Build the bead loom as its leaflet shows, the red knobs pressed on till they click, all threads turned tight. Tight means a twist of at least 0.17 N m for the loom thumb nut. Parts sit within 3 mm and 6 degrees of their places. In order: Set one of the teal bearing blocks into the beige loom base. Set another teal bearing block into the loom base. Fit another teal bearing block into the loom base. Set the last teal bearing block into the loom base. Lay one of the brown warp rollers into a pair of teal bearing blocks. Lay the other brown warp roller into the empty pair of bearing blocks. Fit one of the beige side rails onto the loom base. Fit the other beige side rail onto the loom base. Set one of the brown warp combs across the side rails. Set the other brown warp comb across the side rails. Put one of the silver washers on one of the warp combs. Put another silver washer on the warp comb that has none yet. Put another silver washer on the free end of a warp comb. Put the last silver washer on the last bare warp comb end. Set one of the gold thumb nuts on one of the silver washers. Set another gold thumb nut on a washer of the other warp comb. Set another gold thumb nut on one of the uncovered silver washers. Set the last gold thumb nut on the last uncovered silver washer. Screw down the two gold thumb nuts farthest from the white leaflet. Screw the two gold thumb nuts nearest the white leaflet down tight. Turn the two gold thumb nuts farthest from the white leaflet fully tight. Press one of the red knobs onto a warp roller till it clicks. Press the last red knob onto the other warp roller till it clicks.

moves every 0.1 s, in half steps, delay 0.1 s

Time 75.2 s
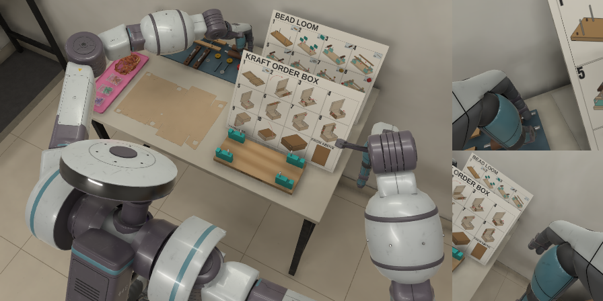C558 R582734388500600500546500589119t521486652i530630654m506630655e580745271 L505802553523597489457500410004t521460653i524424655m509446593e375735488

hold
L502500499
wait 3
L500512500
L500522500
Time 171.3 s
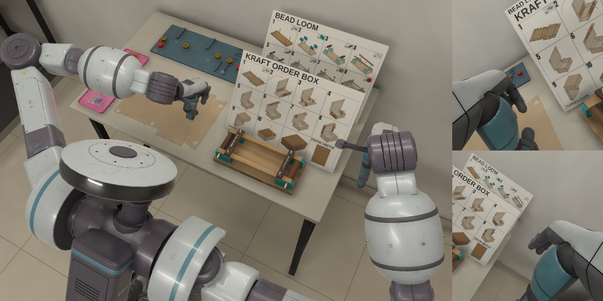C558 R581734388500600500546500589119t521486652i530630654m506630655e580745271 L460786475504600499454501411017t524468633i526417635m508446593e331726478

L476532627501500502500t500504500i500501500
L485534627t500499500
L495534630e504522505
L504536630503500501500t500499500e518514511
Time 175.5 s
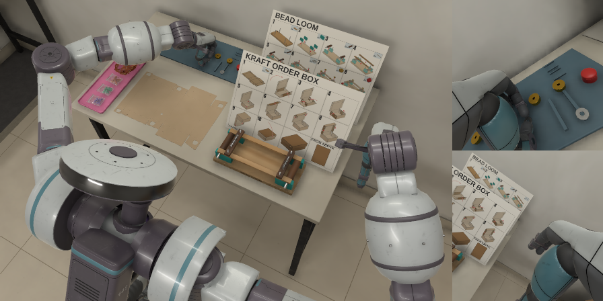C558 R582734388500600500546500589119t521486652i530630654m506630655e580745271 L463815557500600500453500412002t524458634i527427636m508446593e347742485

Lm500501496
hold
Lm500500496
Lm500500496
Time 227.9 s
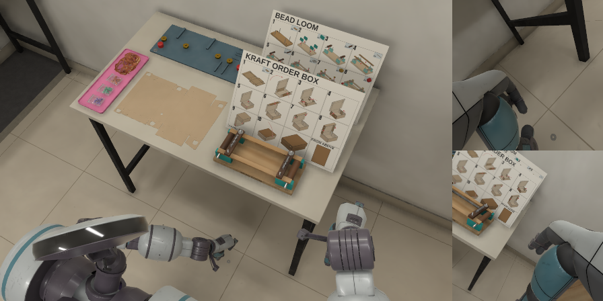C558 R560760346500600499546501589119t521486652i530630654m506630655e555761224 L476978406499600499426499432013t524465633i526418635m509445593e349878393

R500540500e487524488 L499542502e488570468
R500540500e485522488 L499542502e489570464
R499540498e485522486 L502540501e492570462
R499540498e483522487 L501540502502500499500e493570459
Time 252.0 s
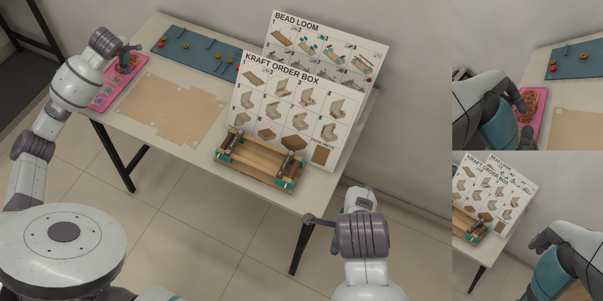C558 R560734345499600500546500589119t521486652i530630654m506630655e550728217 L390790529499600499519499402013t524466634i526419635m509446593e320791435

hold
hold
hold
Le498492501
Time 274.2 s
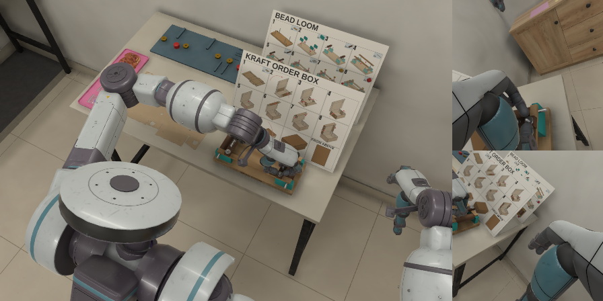C558 R600755366500600500513500599119t521486652i530630654m506630655e574740238 L529797413501600501400501509005t524462633i527426635m509445585e402752471

Lt500503499i499495500m500501506
L500496500i500498500
L496484502t500503500i499497500m500500503
L488468507t500502500
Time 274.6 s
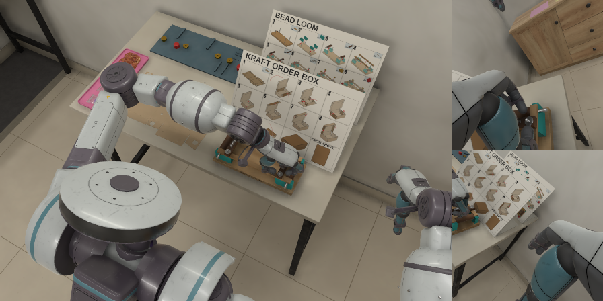C558 R600755366500600500513500599119t521486652i530630654m506630655e574740238 L529797413501600501400501509015t524467633i526417635m509446591e402752471

L469452519500498500500i500498500e466468504
L448444530e438462508
L422452546500498500500
L405472559498498501500
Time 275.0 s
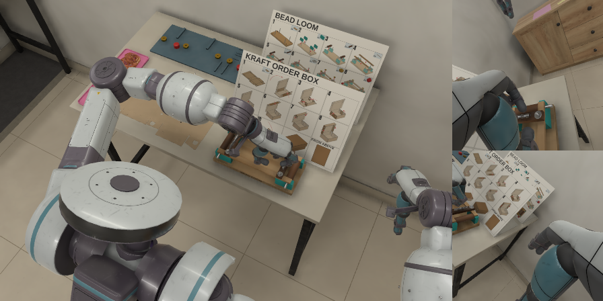C558 R600755366500600500513500599119t521486652i530630654m506630655e574740238 L524788416501600501400501508018t524469633i525415635m509446593e395747472

L395490571498496501500e374506501
L394496577499496503500e367506496
L395500580e367508489
L397500584499498503500e373514481
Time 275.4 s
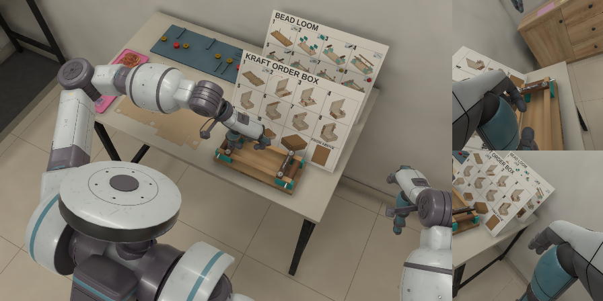C558 R600755366500600500513500599119t521486652i530630654m506630655e574740238 L500784432501600501400501506018t524469633i526415635m509446593e370747473

L403500590e379514476
L408500596499496503500e390510472
L414502602e403508470
L420500606499496503500e419506471
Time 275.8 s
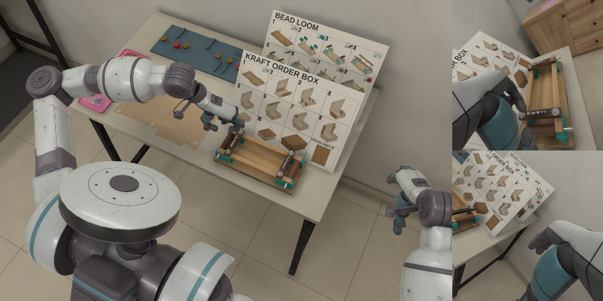C558 R600755366500600500513500599119t521486652i530630654m506630655e574740238 L481784450501600501400501504018t524469633i526415635m509446593e346750468

L429500610e437508475
L436500615e450506479
L446506619499498503500e467508486
L456510623501496502500e482508491
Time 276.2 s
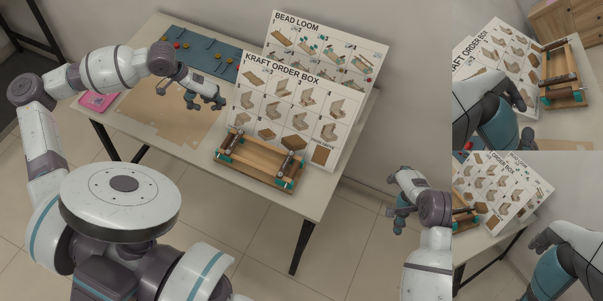C558 R600755366500600500513500599119t521486652i530630654m506630655e574740238 L466784473500600500400500503018t524469633i526415635m509446593e331752462

L468520623501496502500e500512500
L478528625e512512505
L488534626500498500500e530514514
L499534630502496499500e544514520
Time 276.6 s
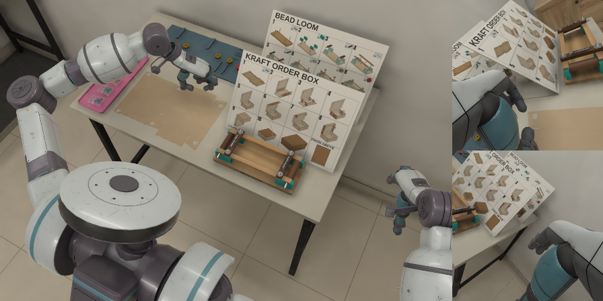C558 R600755366500600500513500599119t521486652i530630654m506630655e574740238 L459789498499600499400499501018t524469633i526415635m509446593e330754461

L508538627503496501500e555516523
L519536626e570512526
L527536624503496501500e583512528
L533534623e594510527
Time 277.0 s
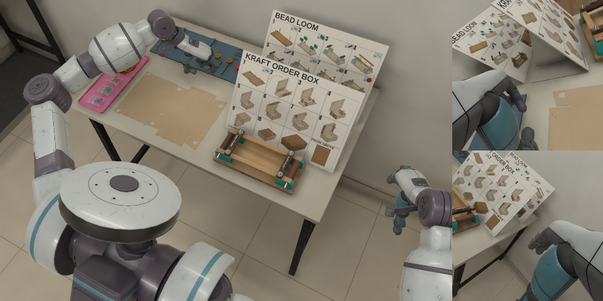C558 R600755366500600500513500599119t521486652i530630654m506630655e574740238 L460795521499600499400499499018t524469633i526415635m509446593e341757466

L540536619e606508525
L545534614504496500500e617506524
L545532603e620504518
L542526588e620498513
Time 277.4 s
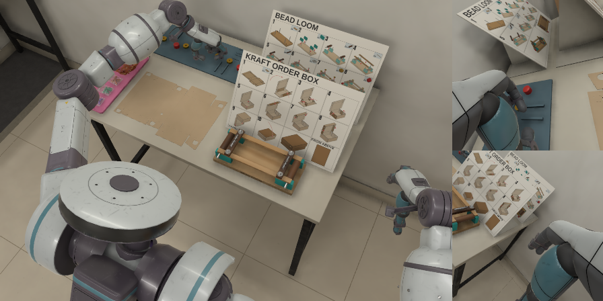C558 R600755366500600500513500599119t521486652i530630654m506630655e574740238 L467803546500600499400500497018t524469633i526415635m509446593e362759471

L535518565
L524512541
L512504519
L506500506503498501500
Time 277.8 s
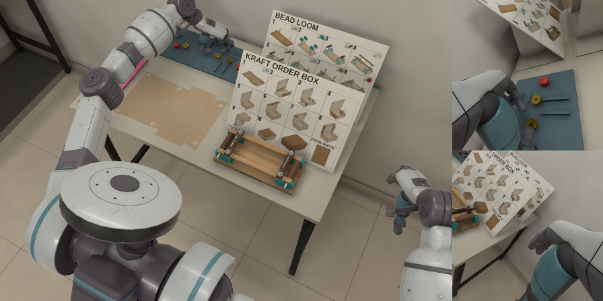C558 R600755366500600500513500599119t521486652i530630654m506630655e574740238 L474807561499600499400499497018t524469633i526415635m509446593e383759473

hold
hold
L502510499
L503522501501500502500
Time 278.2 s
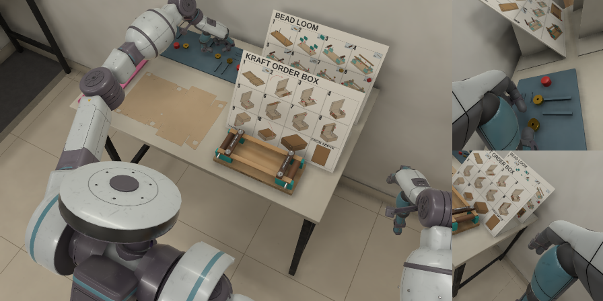C558 R600755366500600500513500599119t521486652i530630654m506630655e574740238 L474807561499600500400499496018t524469633i526415635m509446593e384759473

L503534501
L503536501
L500530500
L500518500t500499500i500502500
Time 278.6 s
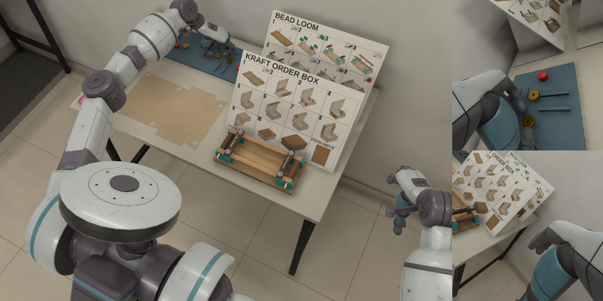C558 R600755366500600500513500599119t521486652i530630654m506630655e574740238 L475814561498600500400498496018t524469633i526415635m509446593e385761473

Lt500495500i500505500
hold
Li500505500
Li500505500
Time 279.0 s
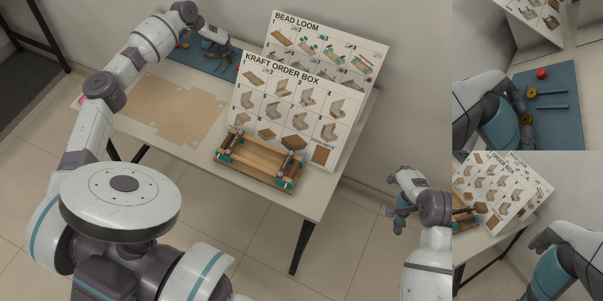C558 R600755366500600500513500599119t521486652i530630654m506630655e574740238 L475815561498600501400499496012t524465633i526419635m509446593e385763473

Lt500499500i500505500
Lt500501499i500501499
L500502500t501497498i501504497m500500497
Lt501492497i501507496m500501496
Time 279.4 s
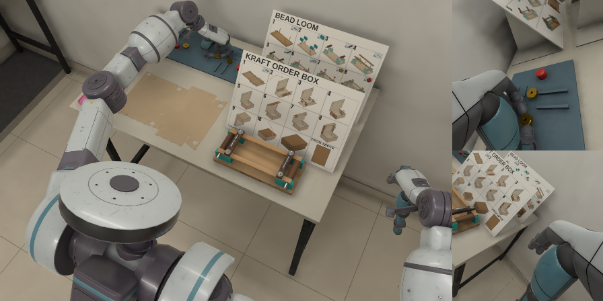C558 R600755366500600500513500599119t521486652i530630654m506630655e574740238 L475815561498600501400498496010t524465633i526423636m509446593e385763473

Lm500501496
Lt501491497i501508497m500500496
L499492498m500500496
L498478496i501509497m500500496
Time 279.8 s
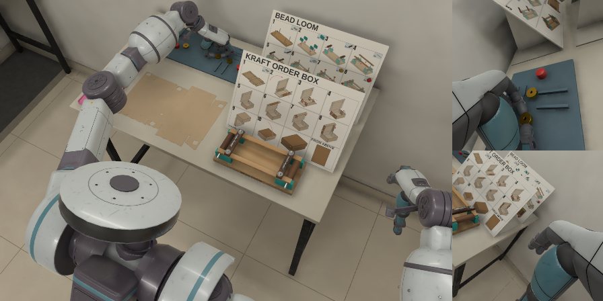C558 R600755366500600500513500599119t521486652i530630654m506630655e574740238 L475815561498600501400498496008t524463632i527424634m509447588e385763473

L496452488m500500496
L493422479502498499500m500500496e456462503
L488398464
L482384453500498500500m500499497
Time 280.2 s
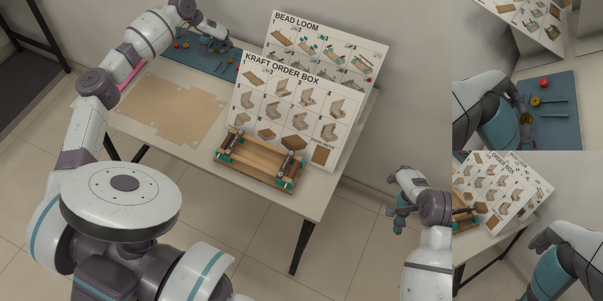C558 R600755366500600500513500599119t521486652i530630654m506630655e574740238 L474804558499600502400499495007t524463632i526424635m509447582e380759473

L479400434
L473426415497498499500e406478489
L469460394m500498499e389486482
L465482378497498499500
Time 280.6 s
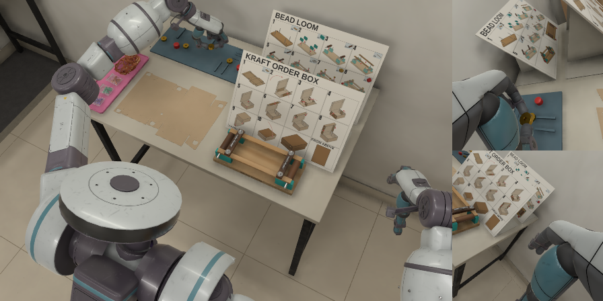C558 R600755366500600500513500599119t521486652i530630654m506630655e574740238 L470787546498600502400499494008t524463632i526424635m509446580e364752472

L466498367
L471502364497498499500e400506469
L478504360e411500468
L486502358496498500500e429498472
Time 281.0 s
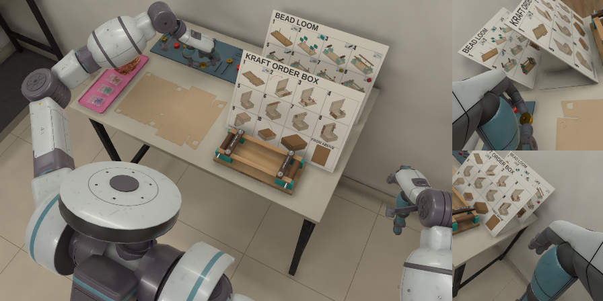C558 R600755366500600500513500599119t521486652i530630654m506630655e574740238 L463784520499600502400499492009t524463632i526424635m509444579e341752466

L496502360e448498478
L506502361497498499500e461496482
L521502364497498499500e482498491
L539502368e504496503
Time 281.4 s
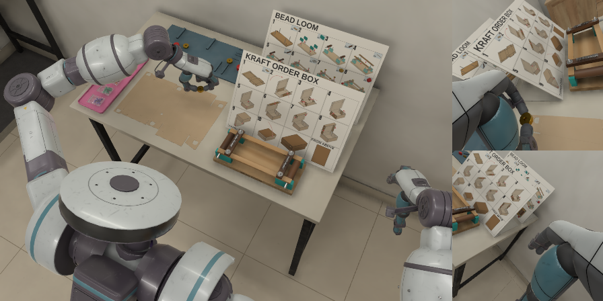C558 R600755366500600500513500599119t521486652i530630654m506630655e574740238 L463785488499600502400500490009t524463632i526424635m509444579e329751461

L560504378497498499500e538490516
L581502392e564488527
L597504410e588492535
L608508429498498501500e604498538
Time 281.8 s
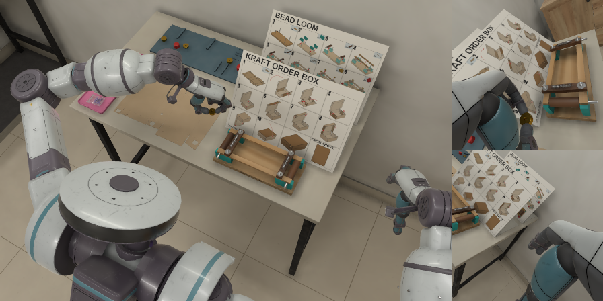C558 R600755366500600500513500599119t521486652i530630654m506630655e574740238 L476785464500600502401500489009t524463632i526424635m509444579e335749464

L601518451500498500500e600498531
L583532469
L557534483
L528534494
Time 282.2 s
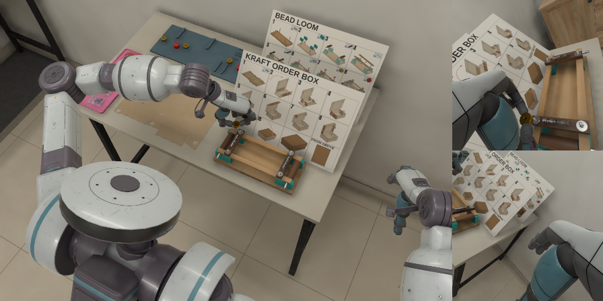C558 R600755366500600500513500599119t521486652i530630654m506630655e575740238 L495789455499600501401499488009t524463632i526424635m509444579e355748470

L511522499
hold
hold
hold
L498502501499498498500
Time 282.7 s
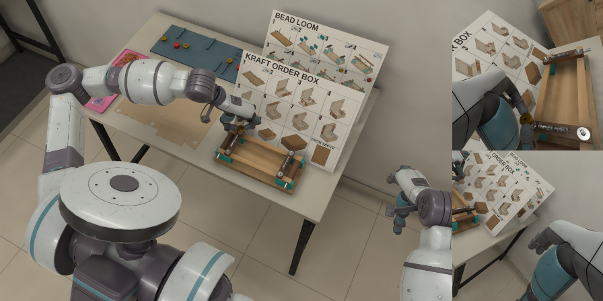C558 R600755366500600500513500599119t521486652i530630654m506630655e574740238 L498793455500600501401500488009t524463632i526424635m509444579e359751471

L496502502
L495504503
hold
L498506501
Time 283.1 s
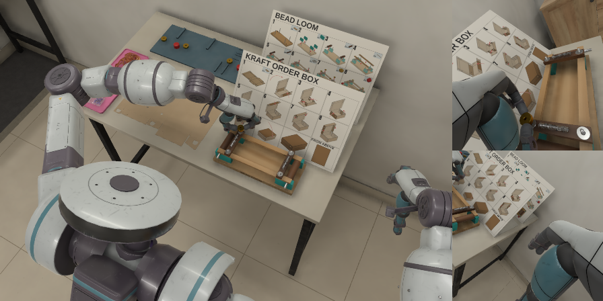C558 R600755366500600500513500599119t521486652i530630654m506630655e574740238 L497793455501600501401501487009t524463632i526424635m509444579e358752471

L500508500
L500512500
L500510500
L500506500
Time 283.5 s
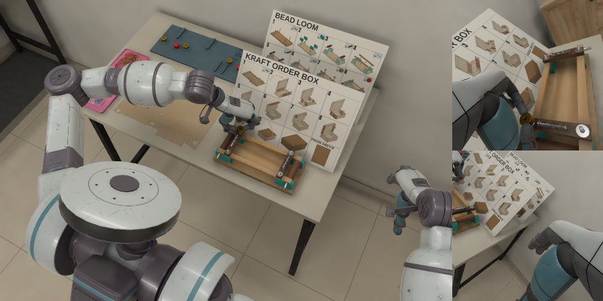C558 R600755366500600500513500599119t521486652i530630654m506630655e574740238 L497795455501600501401501487009t524463632i526424635m509444579e358753471

hold
L500500500
hold
Lt501495499i501505498
Lt500499500i500501500
Lt500501500i500499500
hold
Lt500501500
Lt500501500i500499500
Lt500505500i499496499
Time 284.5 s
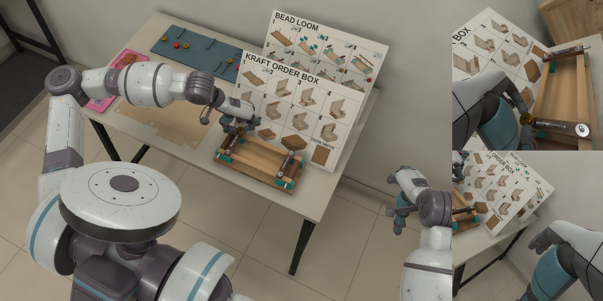C558 R600755366500600500513500599119t521486652i530630654m506630655e574740238 L497796455501600501401501487011t524465633i526422635m509444579e358753471

Lt500506501i499493500m500501506
Lt500504500i499495500m500500507
Lt501499500m500500507
Lm500500507
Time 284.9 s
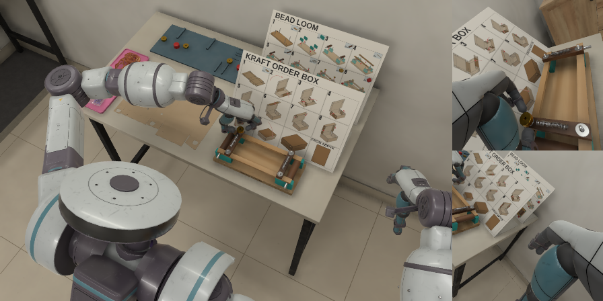C558 R600755366500600500513500599119t521486652i530630654m506630655e574740238 L497796455501600501401501487020t524470633i525416635m509444585e358753471

L500496500t500499500i500499500m499501506
L498482501m499501505
L491466505
L472454511500498500500e472474494
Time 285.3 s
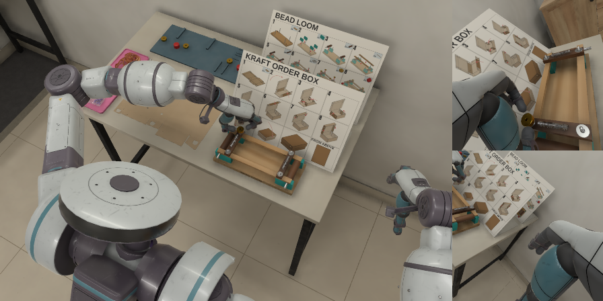C558 R600755366500600500513500599119t521486652i530630654m506630655e574740238 L497793455501600501401501487018t524468633i525415635m508445592e358753471

L448454521500496500500e446476488
L417466540499494498500e415488477
L397484557497494499500e395500468
L390496574498494501500e392506462
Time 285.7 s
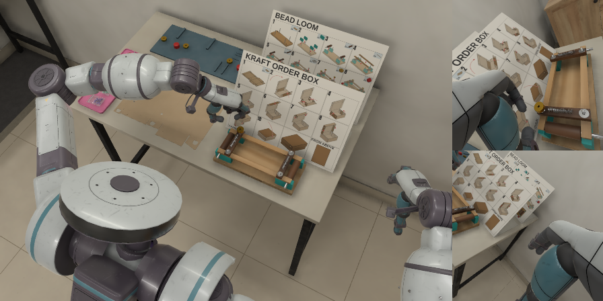C558 R600755366500600500513500599119t521486652i530630654m506630655e574740238 L484786461501600501401501484018t524468633i525415635m508446593e348749468

L397500588498494501500e402506461
L407502599499492503500e423508466
L419500608499492503500e442504472
L430498616499494503500e459504479
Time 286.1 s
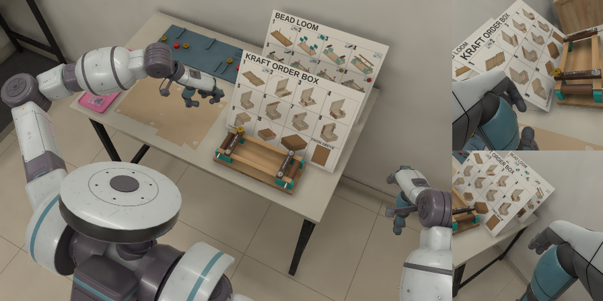C558 R600755366500600500513500599119t521486652i530630654m506630655e574741238 L466786476501600500402501480018t524468633i525415635m508446593e327750460

L438500623500494500500e477502487
L447504627501494502500e494504497
L455510628501492502500e504506503
L465514630501492502500e519508510
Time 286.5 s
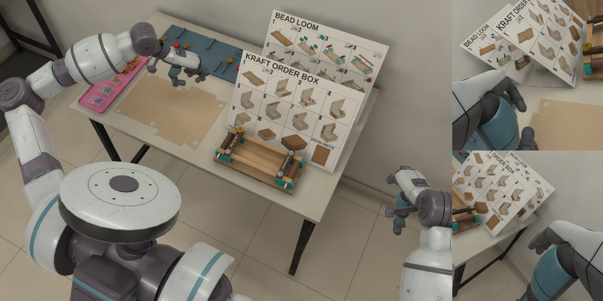C558 R600755366500600500513500599119t521486652i530630654m506630655e574740238 L452786501500600500403500476018t524469633i525415635m508446593e322751457

L469528630501492502500e528512515
L475536629503494501500e537512519
L478542629503494501500e546512523
L483544631503492501500e557516526
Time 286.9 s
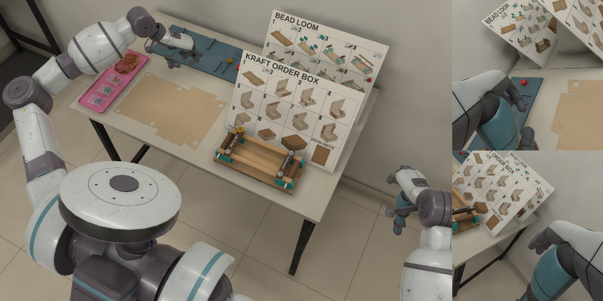C558 R600755366500600500513500599119t521486652i530630654m506630655e574740238 L445792531500600499404500471018t524468633i525415635m508446593e327753460

L488544631503492501500e570516531
L491544629503492501500e579514530
L494542625503494501500e590514529
L498540616503494501500e598512527
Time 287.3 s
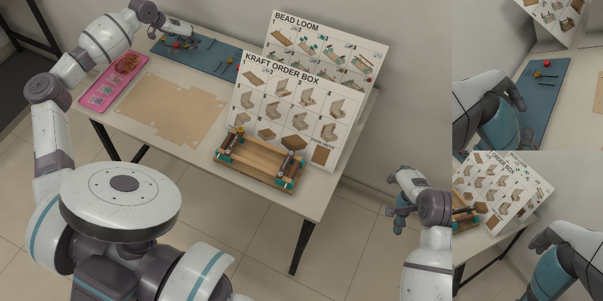C558 R600755366500600500513500599119t521486652i530630654m506630655e574740238 L441800557500600499406499466018t524468633i525415635m508446593e341756466

L500534602503494501500e597504521
L501526574e579502512
L502514546505496502500
L503506519
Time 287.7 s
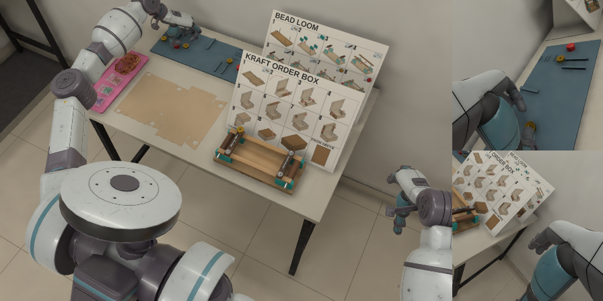C558 R600755366500600500513500599119t521486652i530630654m506630655e574740238 L440807576500600499407500463018t524468633i525415635m508446593e361758471

L503500505
hold
hold
L500510500
